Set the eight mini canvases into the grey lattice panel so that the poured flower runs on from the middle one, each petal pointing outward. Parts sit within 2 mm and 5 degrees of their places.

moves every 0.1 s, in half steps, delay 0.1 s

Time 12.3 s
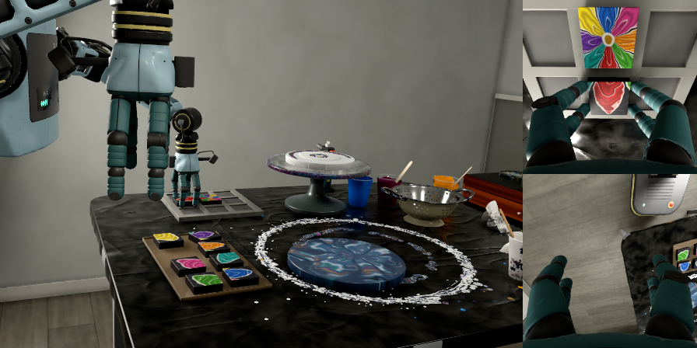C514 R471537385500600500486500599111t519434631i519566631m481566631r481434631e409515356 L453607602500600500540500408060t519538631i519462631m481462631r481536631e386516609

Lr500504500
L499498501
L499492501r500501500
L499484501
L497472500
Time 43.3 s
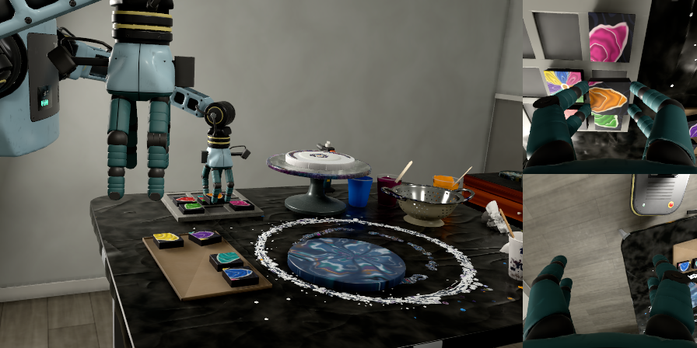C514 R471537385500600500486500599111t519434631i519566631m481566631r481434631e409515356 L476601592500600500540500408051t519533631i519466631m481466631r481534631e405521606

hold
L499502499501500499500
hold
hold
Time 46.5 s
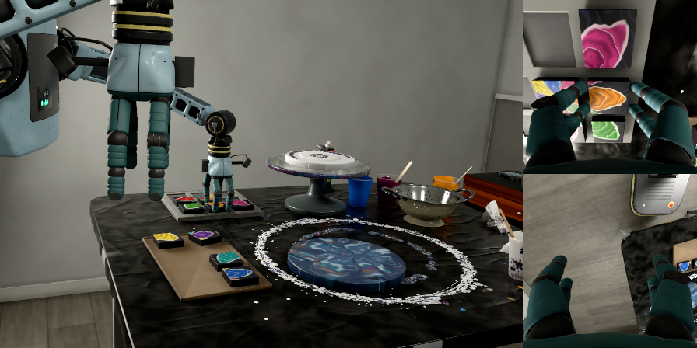C514 R471537385500600500486500599111t519434631i519566631m481566631r481434631e409515356 L476605592500600500538500408058t519536630i519463631m481463631r481537631e406522606

L499450486500498500500i500501500
L497454465500494500500t500501501i500501500
L495462438500490500500
L492474405500486500500
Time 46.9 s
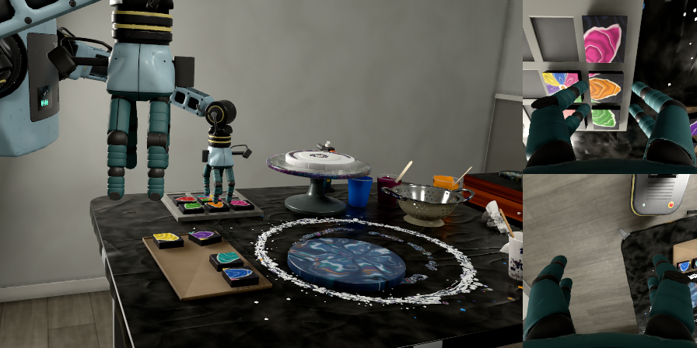C514 R471537385500600500486500599111t519434631i519566631m481566631r481434631e409515356 L477598589500600500540500408058t519537631i519463631m481463631r481537631e405520606

L491486377499482501500e535500489
L491494357499478501500
L490500349499476501500
L489504348500476500500
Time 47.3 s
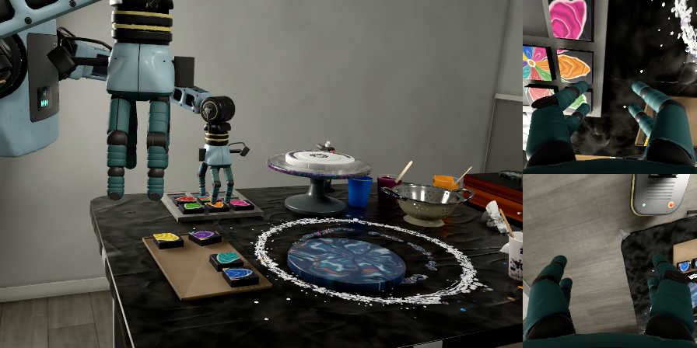C514 R471537385500600500486500599111t519434631i519566631m481566631r481434631e409515356 L476596570500600501549500413058t519538631i519463631m481462631r481537631e412521604

L490508349500478500500
L490512365499480499500
L492518386497482500500
L493520417497486500500
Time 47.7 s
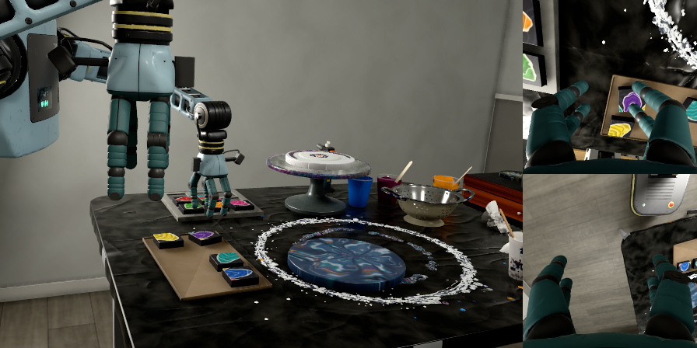C514 R471537385500600500486500599111t519434631i519566631m481566631r481434631e409515356 L474597546500600501560501420058t519538631i519463631m481462631r481537631e423525597

L495522449
L496520475
L497514492
L499508499
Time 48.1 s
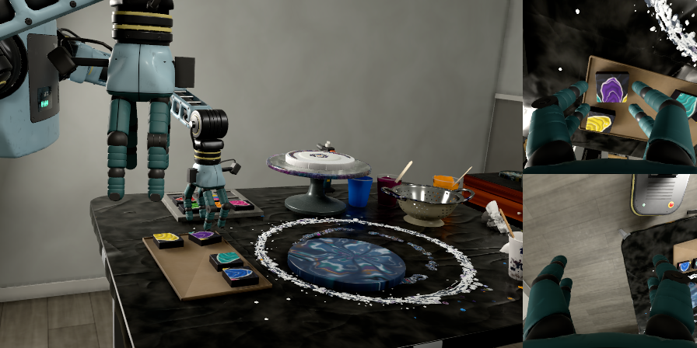C514 R471537385500600500486500599111t519434631i519566631m481566631r481434631e409515356 L474601537499600500563501423058t519538631i519463631m481462631r481537631e427527594

L497504500
hold
hold
hold
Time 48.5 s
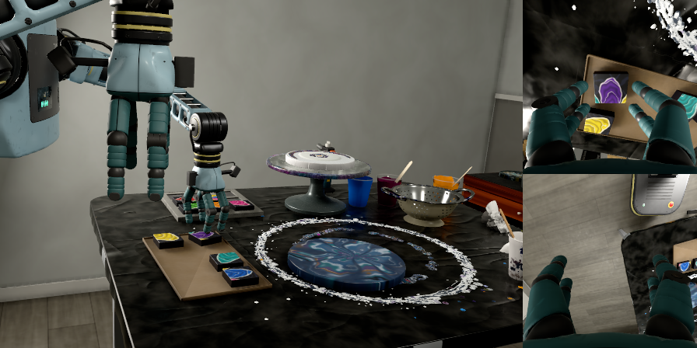C514 R471537385500600500486500599111t519434631i519566631m481566631r481434631e409515356 L474601536500600500563500423058t519538631i519463631m481462631r481537631e427528594

L499504501t500501500i500498500m500498500r500502500
L500510503
L501520501m500499500r500502500
L500524500t500501500
L500526500
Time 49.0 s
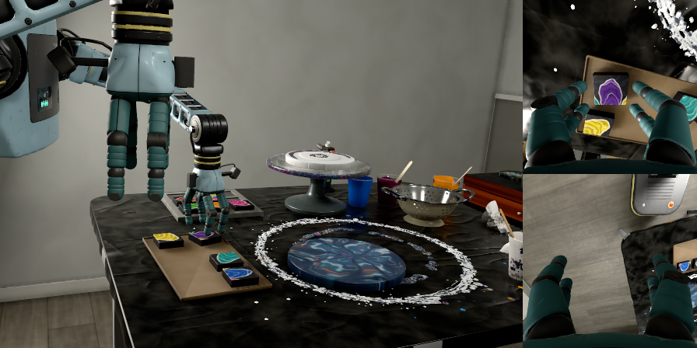C514 R471537385500600500486500599111t519434631i519566631m481566631r481434631e409515356 L474603537500600500563500423060t519538631i519462631m481461631r481538631e427529594

L499524501
L499520501
L497516500
Le504494498
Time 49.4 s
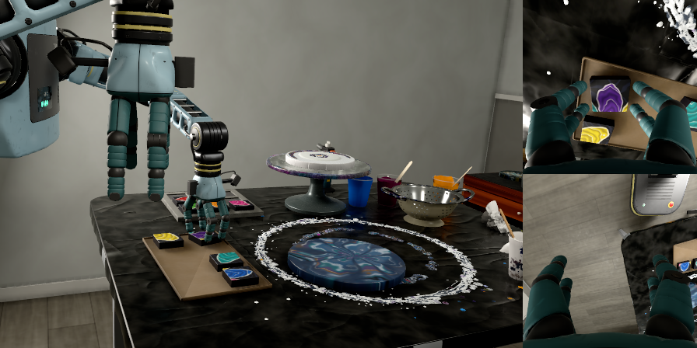C514 R471537385500600500486500599111t519434631i519566631m481566631r481434631e409515356 L474607537500600500563500423061t519539631i519462631m481461631r481539631e427530593

hold
hold
hold
hold
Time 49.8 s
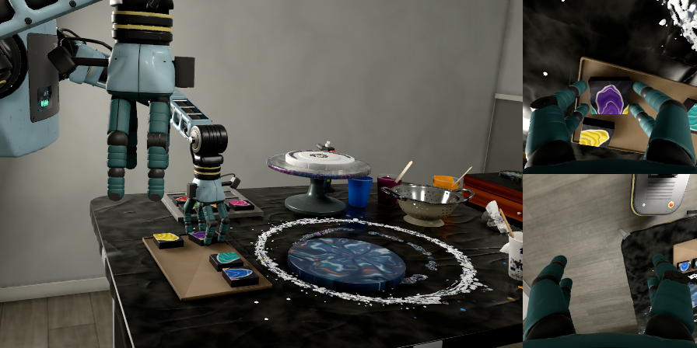C514 R471537385500600500486500599111t519434631i519566631m481566631r481434631e409515356 L474608536500600500563500423061t519539631i519462631m481461631r481539631e428529593

Lt500495500i500505500m500505500r500495500
hold
Li500505500m500505500r500495500
Lt500497499i500506499m500506499r500494499
Lt500489498i500518497m500517497r500483497
Lt500481496i500529493m500528493r500472493
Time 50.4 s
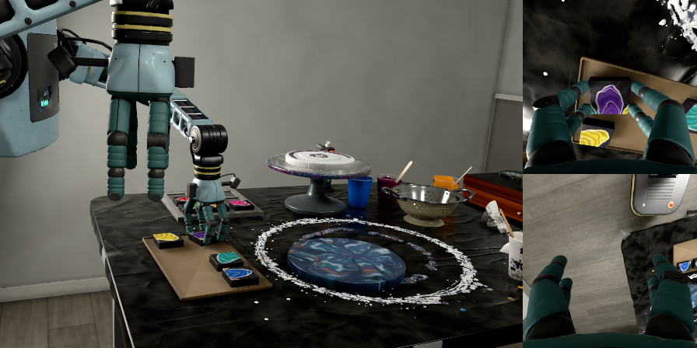C514 R471537385500600500486500599111t519434631i519566631m481566631r481434631e409515356 L474608536500600500563500423051t519534631i519466631m481466631r481534631e428529593

L499498501t500482496i500528493m500528493r500472493
L499492501t500485497i500523494m500523495r500476494
L499484501t500489498i500518496m500518496r500481496
L499470501t500491498i500515497m500515497r500485497
L497460503t500493499i500512498m500512498r500487498
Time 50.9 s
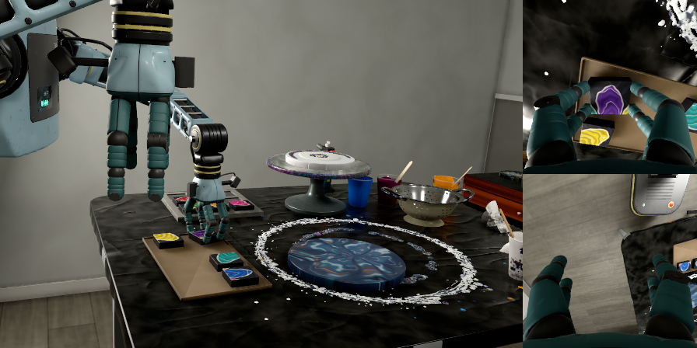C514 R471537385500600500486500599111t519434631i519566631m481566631r481434631e409515356 L474607536500600500563500423050t519533631i519467631m481467631r481533631e428529593

L496452513500496500500t500493499i500511498m500511498r500489498
L494450527500490500500
L492456555500476500500i500512498m500512498r500488498
L488466587500464500500t500492499i500514498m500513498r500486498
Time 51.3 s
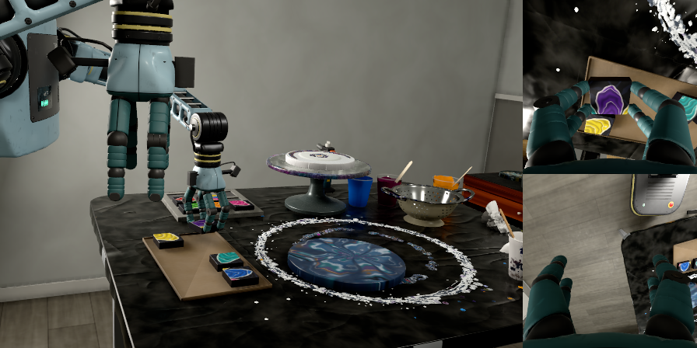C514 R471537385500600500486500599111t519434631i519566631m481566631r481434631e409515356 L474599539500600500566500425051t519534631i519466631m481466631r481534631e425525596

L483480621500450500500m500514498
L480490648500440500500
L476498664500432500500
L475500671501430501500
